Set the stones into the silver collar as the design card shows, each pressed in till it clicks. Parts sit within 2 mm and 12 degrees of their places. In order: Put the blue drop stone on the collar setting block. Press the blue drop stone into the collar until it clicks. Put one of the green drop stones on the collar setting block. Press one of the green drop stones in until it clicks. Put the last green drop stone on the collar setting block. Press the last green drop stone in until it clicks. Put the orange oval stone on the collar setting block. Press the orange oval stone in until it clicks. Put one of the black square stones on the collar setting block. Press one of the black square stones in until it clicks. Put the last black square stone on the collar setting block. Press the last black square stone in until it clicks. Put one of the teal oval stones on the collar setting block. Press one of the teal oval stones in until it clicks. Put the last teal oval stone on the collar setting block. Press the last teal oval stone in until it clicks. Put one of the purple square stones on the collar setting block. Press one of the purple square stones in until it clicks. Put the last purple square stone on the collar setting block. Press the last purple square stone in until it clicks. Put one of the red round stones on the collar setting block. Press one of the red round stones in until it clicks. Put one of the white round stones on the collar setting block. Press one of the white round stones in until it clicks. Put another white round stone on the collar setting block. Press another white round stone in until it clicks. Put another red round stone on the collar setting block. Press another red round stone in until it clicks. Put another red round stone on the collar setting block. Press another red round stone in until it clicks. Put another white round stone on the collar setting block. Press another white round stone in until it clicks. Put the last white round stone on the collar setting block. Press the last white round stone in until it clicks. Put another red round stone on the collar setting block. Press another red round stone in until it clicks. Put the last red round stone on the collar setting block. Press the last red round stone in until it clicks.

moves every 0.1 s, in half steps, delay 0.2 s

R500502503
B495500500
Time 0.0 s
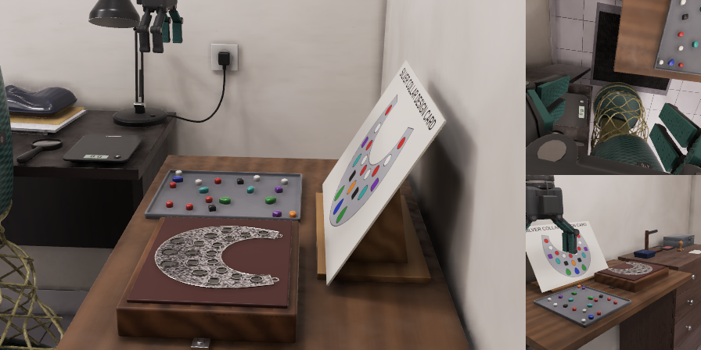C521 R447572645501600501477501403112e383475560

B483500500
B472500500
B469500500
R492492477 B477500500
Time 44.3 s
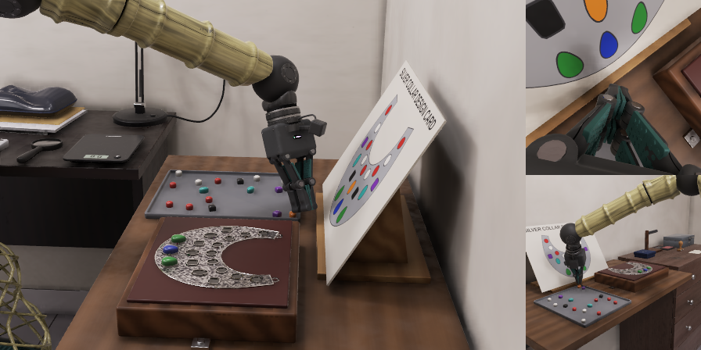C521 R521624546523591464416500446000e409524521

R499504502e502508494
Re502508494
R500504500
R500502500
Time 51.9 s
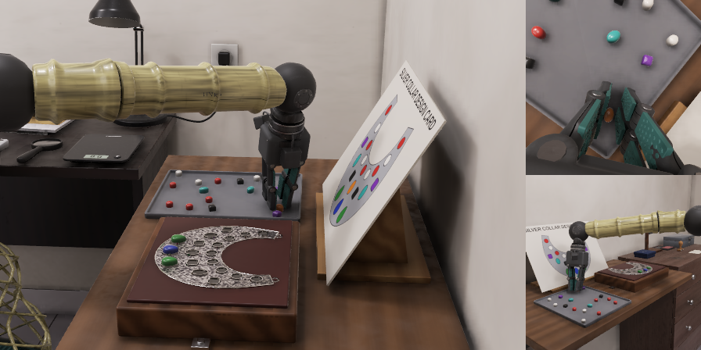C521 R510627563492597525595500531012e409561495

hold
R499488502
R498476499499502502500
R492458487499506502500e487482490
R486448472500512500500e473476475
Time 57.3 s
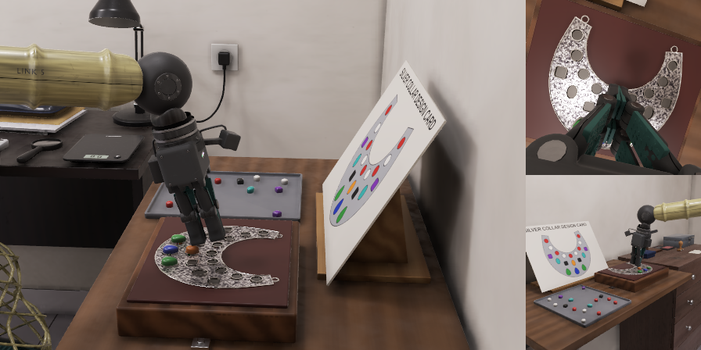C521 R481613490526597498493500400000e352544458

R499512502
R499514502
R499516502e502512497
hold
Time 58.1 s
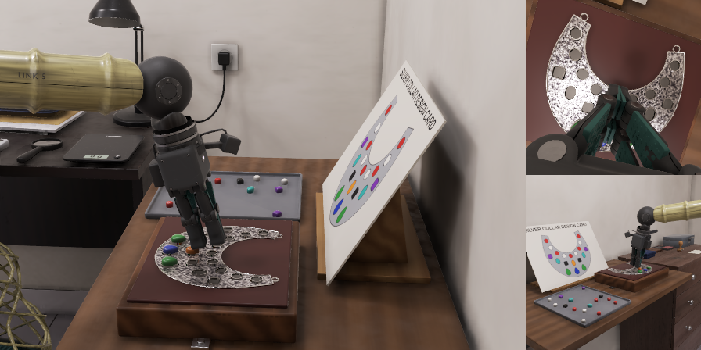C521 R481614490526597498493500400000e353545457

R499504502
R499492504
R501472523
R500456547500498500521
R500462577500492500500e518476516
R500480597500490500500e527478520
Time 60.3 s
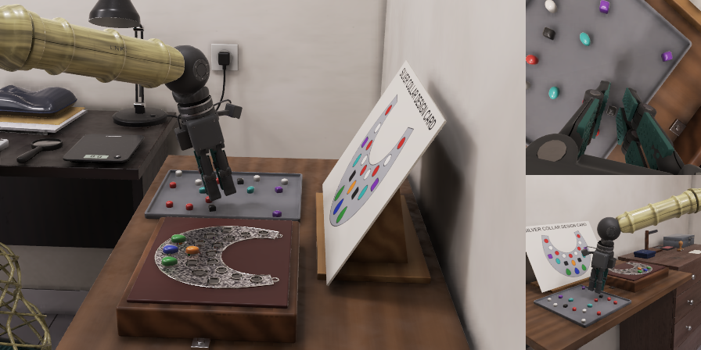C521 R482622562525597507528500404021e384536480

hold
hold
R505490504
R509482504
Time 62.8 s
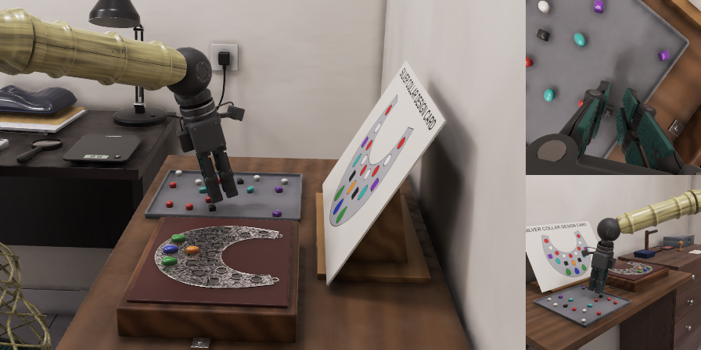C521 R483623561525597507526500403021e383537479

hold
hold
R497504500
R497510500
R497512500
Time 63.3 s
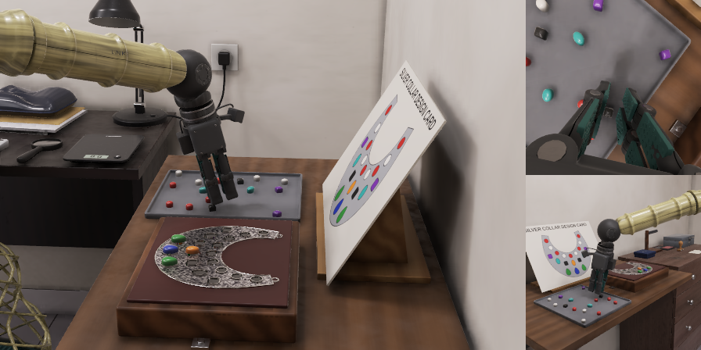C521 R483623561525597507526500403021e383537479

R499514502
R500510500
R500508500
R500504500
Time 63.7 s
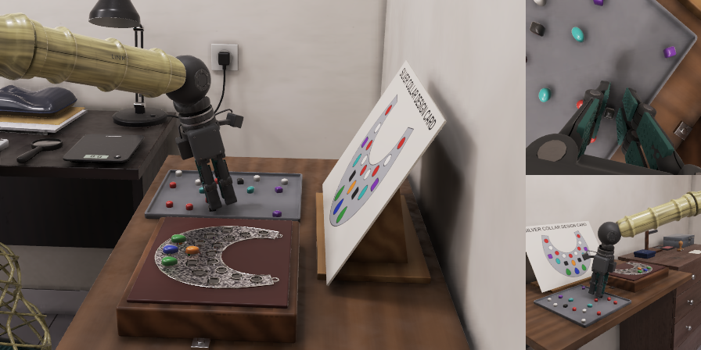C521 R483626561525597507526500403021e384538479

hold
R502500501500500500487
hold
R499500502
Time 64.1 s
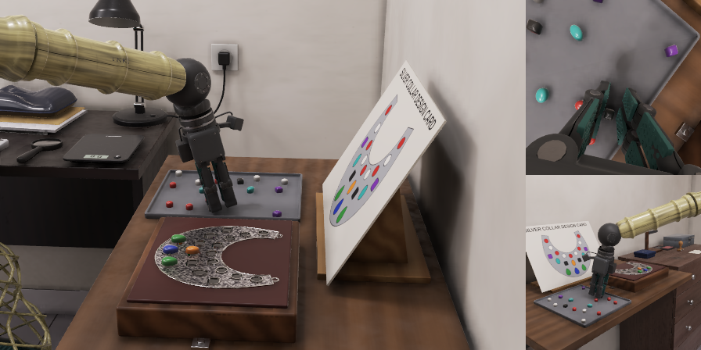C521 R483627561525597507526500403020e384538479

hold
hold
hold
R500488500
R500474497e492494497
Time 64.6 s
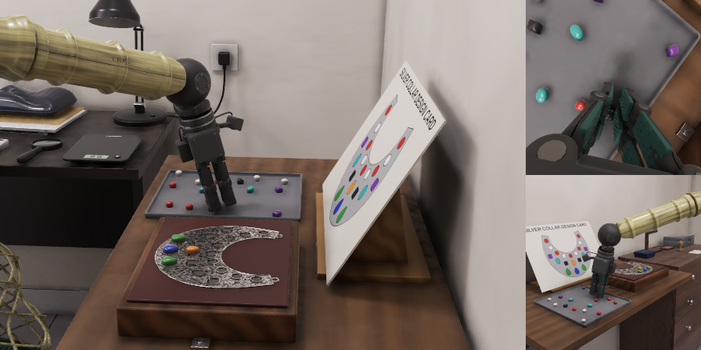C521 R483627561525597507526500403013e384538479

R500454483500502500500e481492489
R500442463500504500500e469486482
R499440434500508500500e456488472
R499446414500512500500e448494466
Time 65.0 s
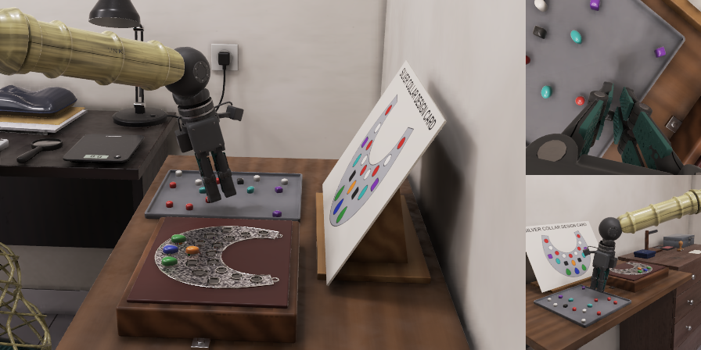C521 R483618557525597507525500403013e380536477

R499458400500514500500e447502464
R499468394499516502500e449504465
R498476392499516502500e452506467
R500484393498516499500e454510468
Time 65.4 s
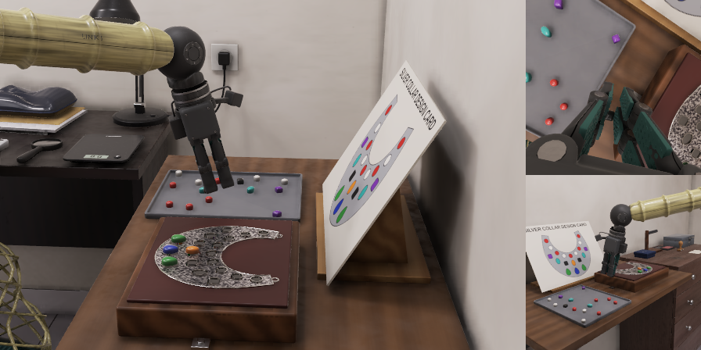C521 R482609536526597505515501401013e369536469

R498492392498516499500e457514471
R498496392497516500500e460516473
R499504404499516502500e468518476
R500512420500516500500e476516482
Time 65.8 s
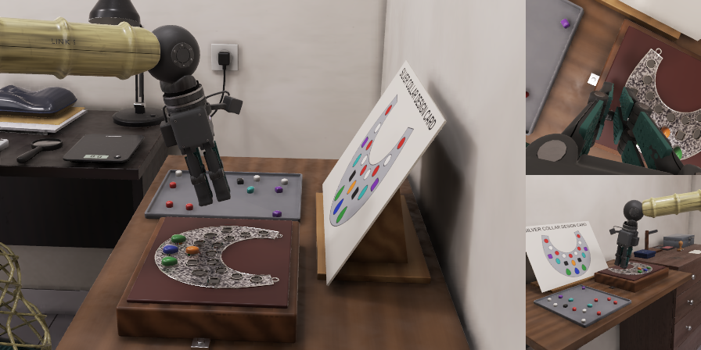C521 R482607512526597501503501400013e359539463

R498522442498514499500e484512488
R499524462498510499500e492512491
R499522482e499512494
R501518496
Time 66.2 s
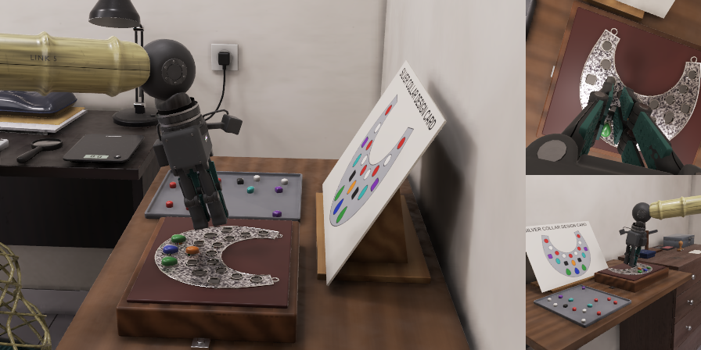C521 R481611498526597499493501400013e355542459

hold
hold
R499498502
hold
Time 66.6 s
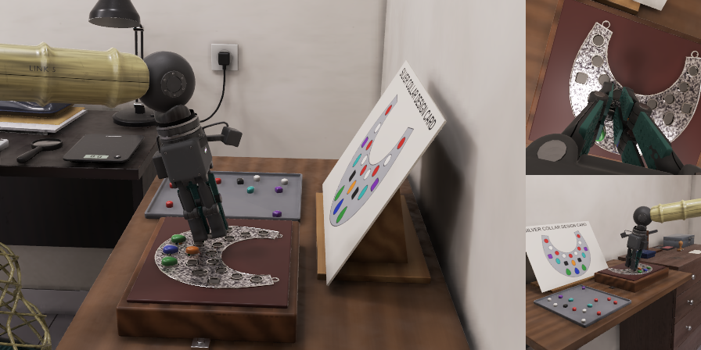C521 R482613498526597498493500400013e355543459

hold
R500502503
R500506503499500502500
R499506502
R500506500
R500504500
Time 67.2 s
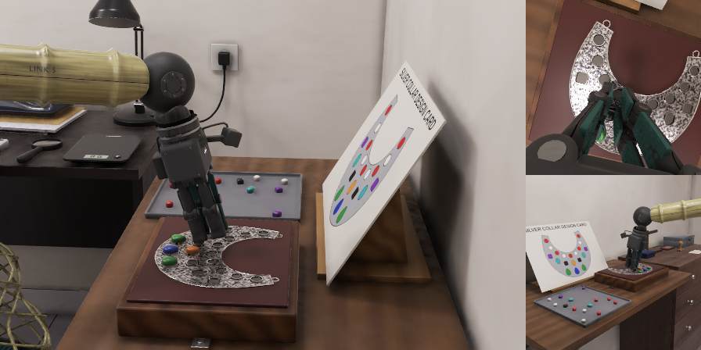C521 R481614498525597498493500400013e355543459

R499504502
hold
hold
R500500500
hold
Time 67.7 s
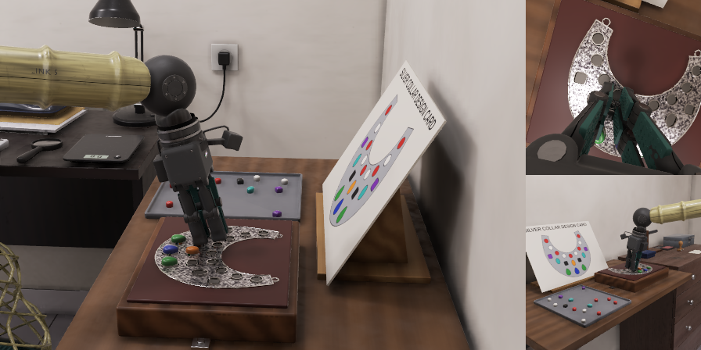C521 R482615498525597498493500400013e356543459

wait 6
R500500500500500500510
R500500500500500500505
hold
R500498503
R500496503
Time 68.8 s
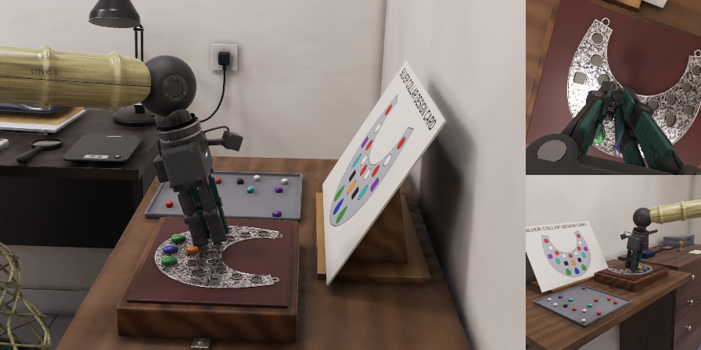C521 R482615497525597498493500400018e356543459

R500490503
R502486501
R506486502
R508490503
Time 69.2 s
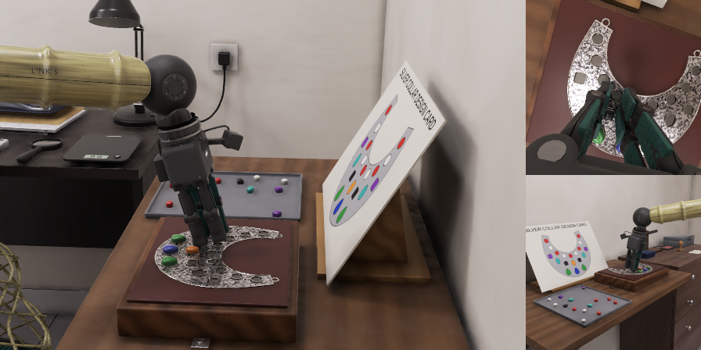C521 R482614498525597498493500400018e356543459

R506494502
hold
hold
R500500500500500500482
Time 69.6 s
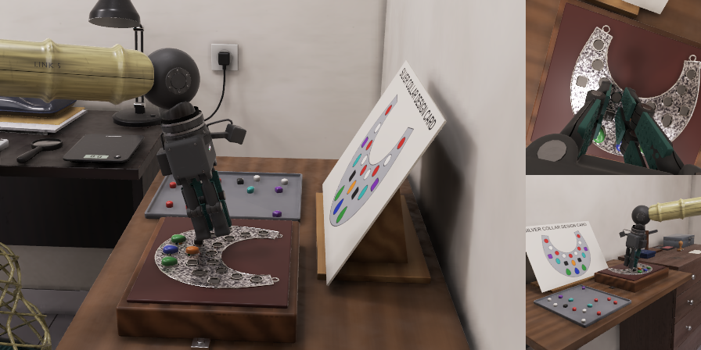C521 R483612498525597498493500400018e357542460

hold
hold
R499498502
R499500502
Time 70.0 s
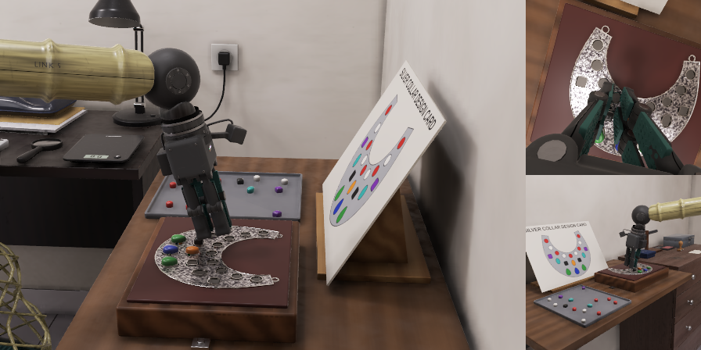C521 R483612498525597498493500400000e357542460

R499504502
R500510500
R500512500
R500512500
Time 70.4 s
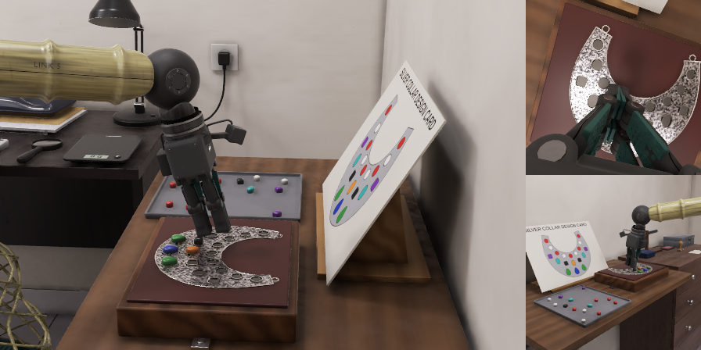C521 R483613498525597498493500400000e357542460

R500516500
R500518500
hold
R500516500
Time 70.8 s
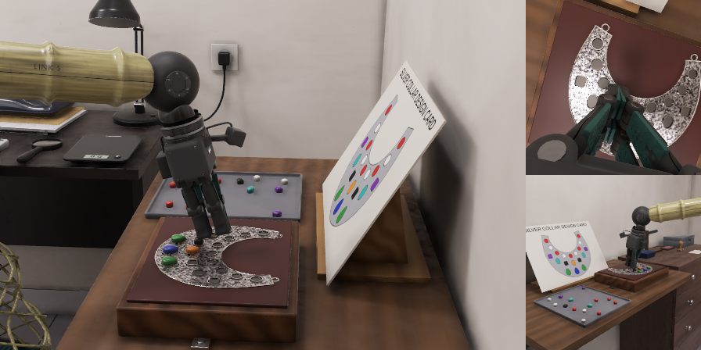C521 R483614498525597498493500400000e357542460

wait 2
R500504500
R501490506
R504472528e507490508
R506458559498498499521e518480516
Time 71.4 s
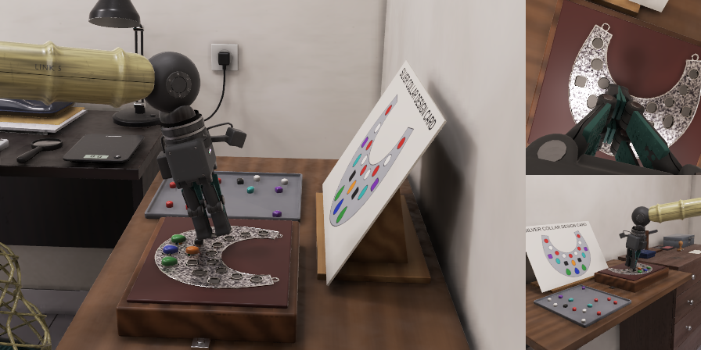C521 R483613498525597498493500400000e357542460

R511466593498496499500e534472528
R514480612500494500500e547470537
R516494619500492500500e553474542
R515498621500490500500e555474546
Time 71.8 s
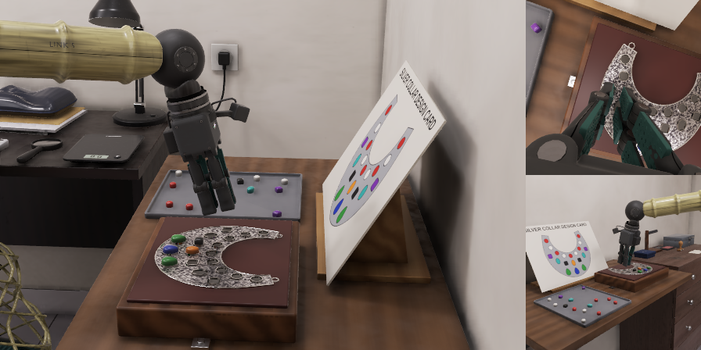C521 R485607516526597499495500400021e363537466

R514502622502490501500e559480548
R516504624502490501500e560484550
R515510621500490500500e562486554
R515514621500490500500e562486558
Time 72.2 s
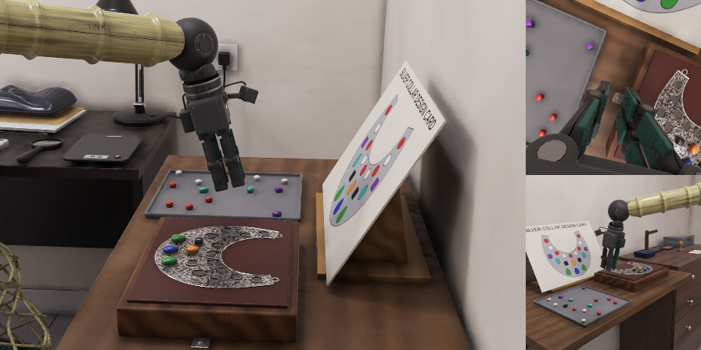C521 R489607541525597500503500400021e376532476

R515516621501490498500e560490560
R515516621501490498500e561494562
R515522618500490500500e562500564
R514528612502490501500e561504565
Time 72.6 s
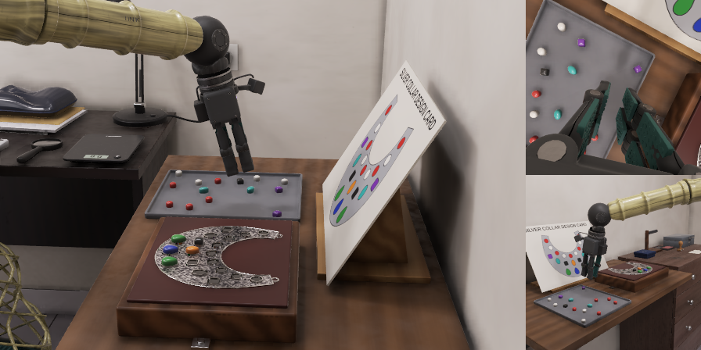C521 R492610567526597502510499400021e390529490

R512534601503490500500e553506559
R510534584501490498500e543510549
R505534561501492498500e535514536
R505534541501494498500e525514523
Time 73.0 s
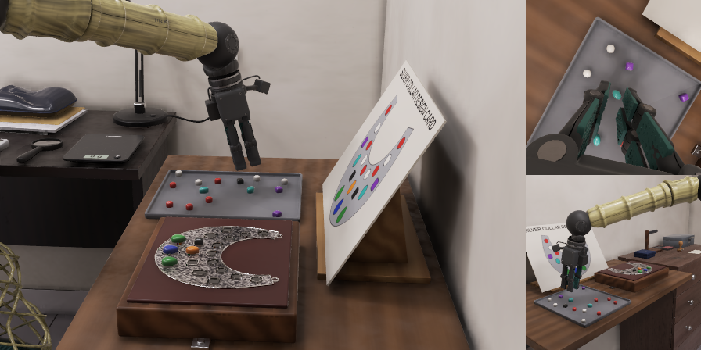C521 R495617589525597504517500401021e402530503

R503528520e516514512
R501520508500498500500
R500508503
R499502502
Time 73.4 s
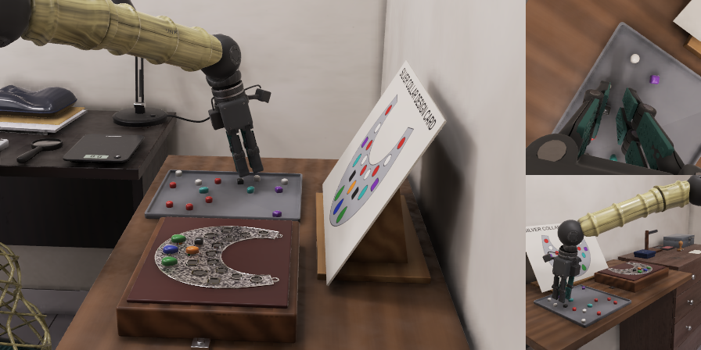C521 R496623595525597505520500402021e406533507

hold
hold
hold
hold
R499502502
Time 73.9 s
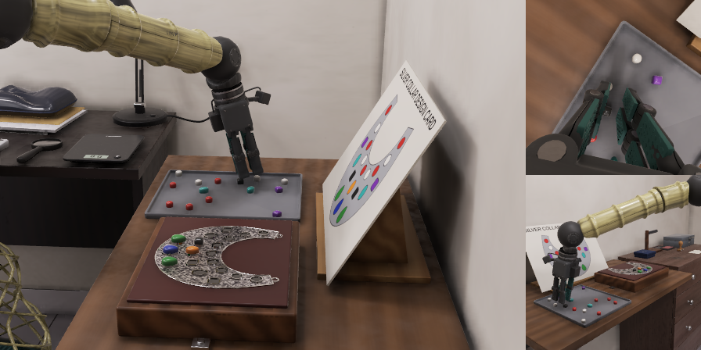C521 R496623595525597505520500402021e406533507

R500506503
R499506504
R499506504500502500500
R500508503
R499512502
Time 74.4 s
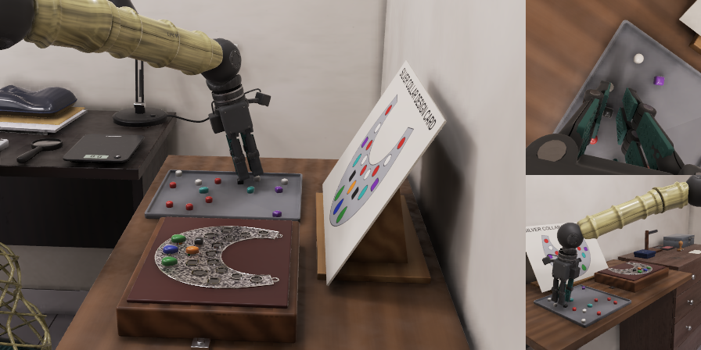C521 R496625596525597505520500402021e406533507

R500512500
R500508500
hold
R499502502
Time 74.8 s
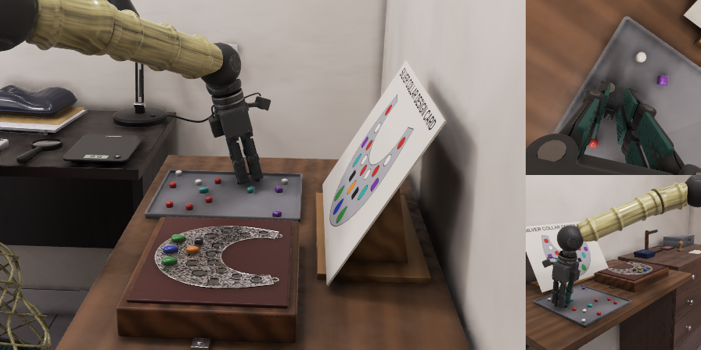C521 R496627596525597505519500402021e407534508

R500502500500500500487
hold
hold
hold
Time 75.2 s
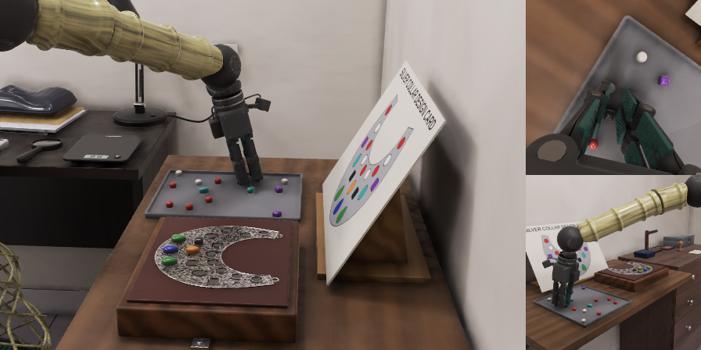C521 R496627596525597505519500402013e407534508

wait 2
R500486500
R498472496e490494490
R494456471e476490472
R491448441e461484456
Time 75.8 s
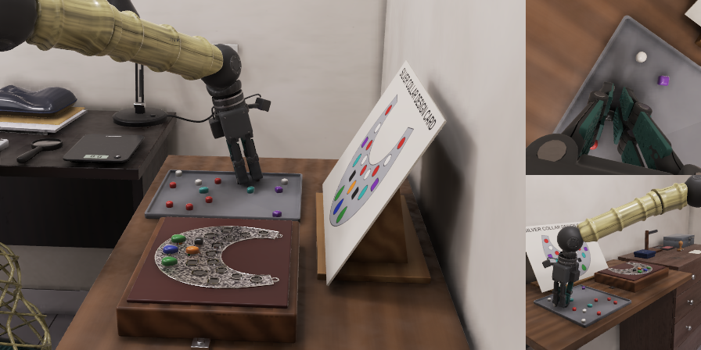C521 R496625596525597505519500402013e406533507

R488448412500502500500e446486438
R487460393500506500500e441496429
R487470383500508500500e436500428
R485474379500508500500e434502431
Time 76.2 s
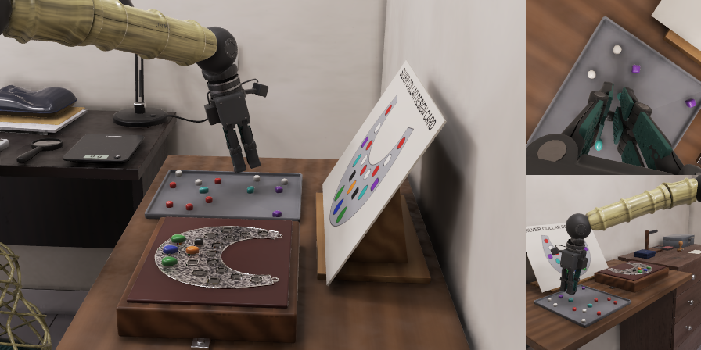C521 R493615581526596505518500402013e395531494

R485478379499508502500e434506434
R485480379499510502500e438510439
R486486378499510502500e437512441
R485488379499510502500e438514446
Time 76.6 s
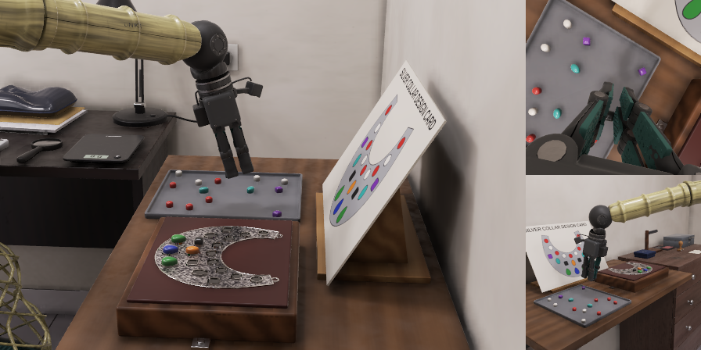C521 R490610555526596503512500401013e381532480

R483490378500510500500e438516449
R483492378500508500500e439518452
R486494378497508500500e443520456
R486496378497510500500e445522460
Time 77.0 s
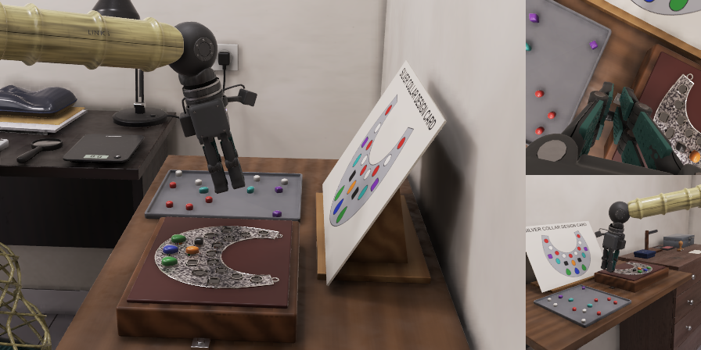C521 R487608529526597502505501400013e367536468

R485500379500510500500e447524464
R484504381500510500500e449522467
R487508393497508500500e460522473
R489510410497508500500e468520479
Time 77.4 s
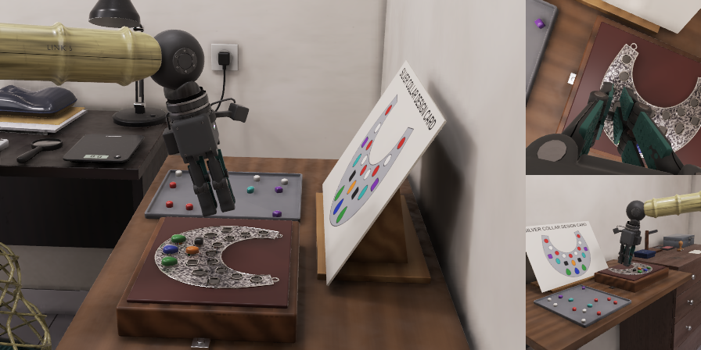C521 R483608499526597500498501400013e356541460

R490516433e478520483
R494518451500504500500
R496518475
R500516493
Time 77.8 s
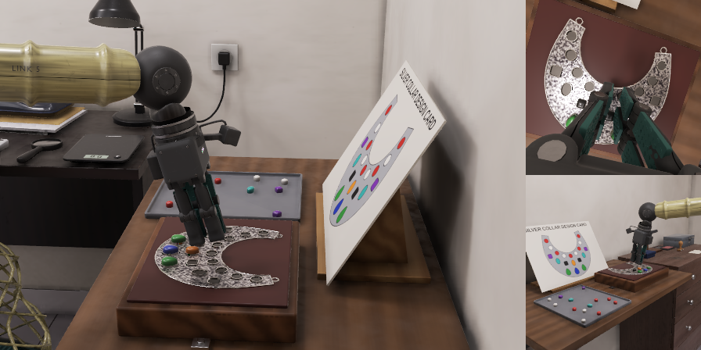C521 R481610484526597499494500400013e350546456

R502508501
R500502503
R499500502
hold
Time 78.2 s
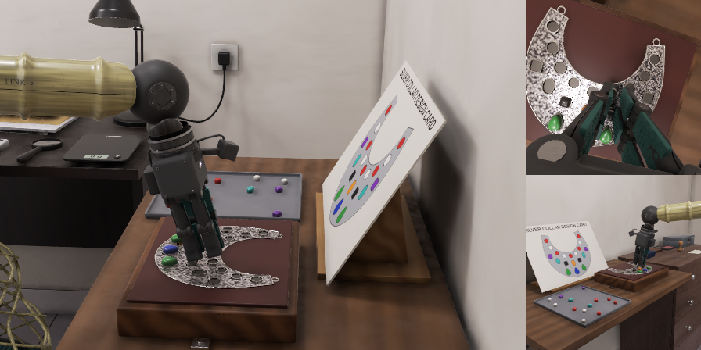C521 R481613482526597499493500400013e350546456

hold
R499502502
R499504502
R499506502498500499500
R500506503
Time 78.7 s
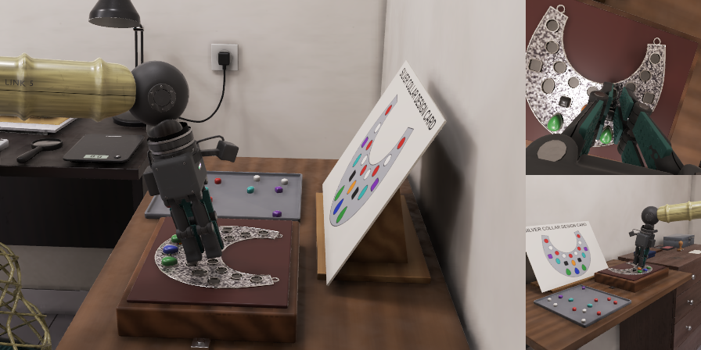C521 R480614481526597498493500400013e350547456

R500504503
R499504502
hold
hold
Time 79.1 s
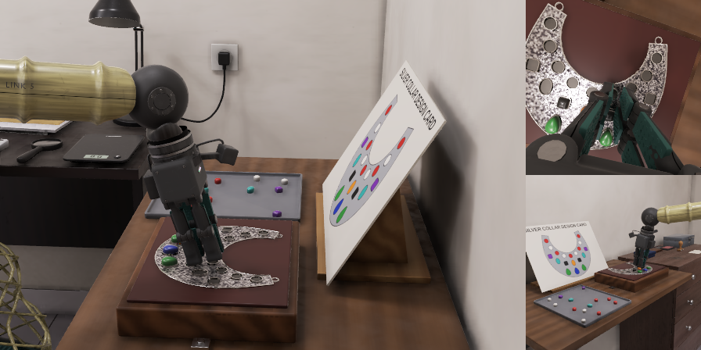C521 R480615482526596498493500400013e350547455

hold
R499502502500500500510
R499502502500500500505
hold
R502498501
